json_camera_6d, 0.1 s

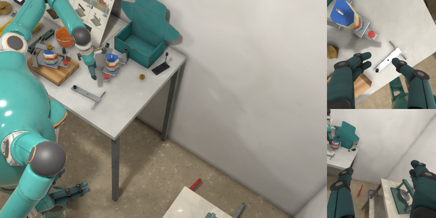R -294 228 1366, 72 -47 51, 66 24 -71, 126, tips 0 -75 146, 12 74 147, -12 74 147. L -315 -168 1897, 6 52 85, 25 82 -52, 46, tips 0 32 146, 12 -31 147, -12 -31 147. Base. Camera 1629, 10 -56 -83
{"right": {"position": [-0.294, 0.228, 1.366], "rotation": [-0.212, -0.850, -0.483, 0.661, 0.240, -0.711], "gripper": 0.126, "thumb": [0.000, -0.075, 0.146], "index": [0.012, 0.074, 0.147], "middle": [-0.012, 0.074, 0.147]}, "left": {"position": [-0.315, -0.168, 1.897], "rotation": [0.966, -0.246, 0.086, 0.254, 0.815, -0.521], "gripper": 0.046, "thumb": [0.000, 0.032, 0.146], "index": [0.012, -0.031, 0.147], "middle": [-0.012, -0.031, 0.147]}, "base": [0.000, 0.000, 0.000]}

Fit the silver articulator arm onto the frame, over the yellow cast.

{"right": {"position": [-0.294, 0.228, 1.366], "rotation": [-0.211, -0.849, -0.484, 0.661, 0.241, -0.711], "gripper": 0.126, "thumb": [0.000, -0.075, 0.146], "index": [0.012, 0.074, 0.147], "middle": [-0.012, 0.074, 0.147]}, "left": {"position": [-0.324, -0.149, 1.900], "rotation": [1.000, -0.008, 0.006, 0.010, 0.844, -0.537], "gripper": 0.046, "thumb": [0.000, 0.032, 0.146], "index": [0.012, -0.031, 0.147], "middle": [-0.012, -0.031, 0.147]}, "base": [0.000, 0.000, 0.000]}
